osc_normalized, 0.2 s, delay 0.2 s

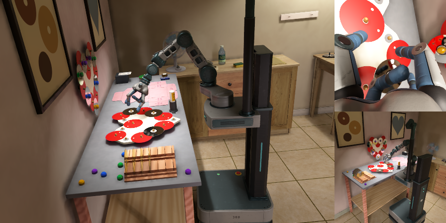R 634 -6 96, 53 38 -76, 64 -76 6, 130, tips 0 -75 158, 29 0 158, 0 75 157, 24 0 98. Base. Camera 240 1659 793, 9 -91 -41, -99 -6 -9

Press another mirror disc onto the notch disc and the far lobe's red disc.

[-0.130, 0.321, 0.071, -0.164, -0.168, 0.224, -0.62, 0.000, 0.000, 0.000, 0.000, 0.000, 0.000, 0.000, 0.000, 0.000, 0.000, 0.000, 0.000, 0.000, 0.000, 0.000]
